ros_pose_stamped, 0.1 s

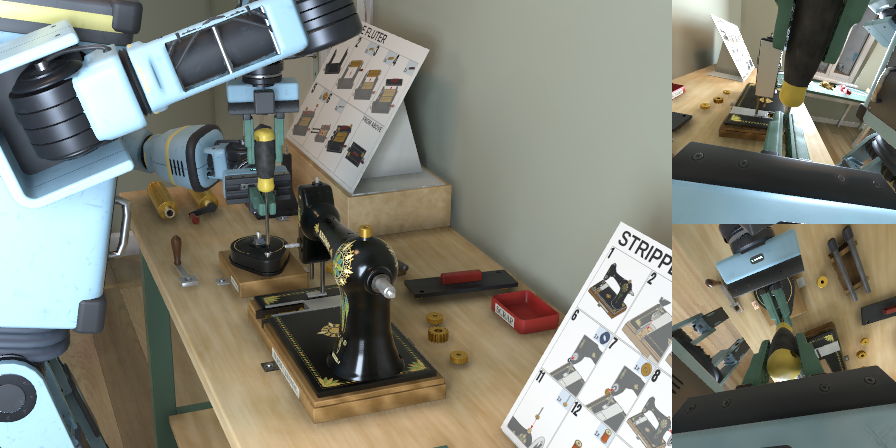R 341 53 231, 0 -2 -100, 98 -19 1, 33. L 342 54 142, -9 -99 -7, -100 9 0, 6. Base. Camera -50 -1450 696, 30 89 -35, 95 -32 0
right_pose: {position: {x: 0.3414, y: 0.0535, z: 0.2313}, orientation: {x: 0.772, y: 0.636, z: -0.004, w: 0.007}}
right_gripper: {position: 0.0333}
left_pose: {position: {x: 0.3416, y: 0.0536, z: 0.1422}, orientation: {x: 0.495, y: -0.541, z: 0.460, w: 0.501}}
left_gripper: {position: 0.0060}
base: {forward: 0.0000, left: 0.0000, turn_left: 0.000}

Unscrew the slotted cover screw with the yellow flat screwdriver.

right_pose: {position: {x: 0.3406, y: 0.0537, z: 0.2303}, orientation: {x: 0.612, y: 0.791, z: -0.003, w: -0.002}}
right_gripper: {position: 0.0000}
left_pose: {position: {x: 0.3417, y: 0.0541, z: 0.1422}, orientation: {x: 0.494, y: -0.540, z: 0.459, w: 0.503}}
left_gripper: {position: 0.0068}
base: {forward: 0.0000, left: -0.0001, turn_left: 0.000}
